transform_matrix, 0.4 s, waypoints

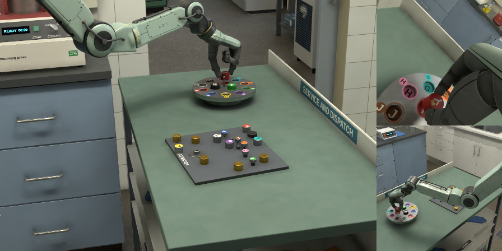R 757 242 970, 5 1 -100, 99 15 5, 14, tips 20 33 148, 21 77 150, 8 54 75, -14 51 67. Base. Camera 75 -1654 1640, 25 88 -39, 96 -29 -3
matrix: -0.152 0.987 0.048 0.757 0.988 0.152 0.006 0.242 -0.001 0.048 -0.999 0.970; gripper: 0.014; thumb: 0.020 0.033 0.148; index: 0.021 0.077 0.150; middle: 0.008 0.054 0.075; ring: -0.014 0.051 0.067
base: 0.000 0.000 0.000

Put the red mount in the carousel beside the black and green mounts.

matrix: -0.152 0.987 0.048 0.759 0.988 0.152 0.006 0.241 -0.001 0.049 -0.999 0.957; gripper: 0.000; thumb: 0.022 0.046 0.145; index: 0.023 0.066 0.147; middle: 0.008 0.053 0.076; ring: -0.013 0.051 0.068
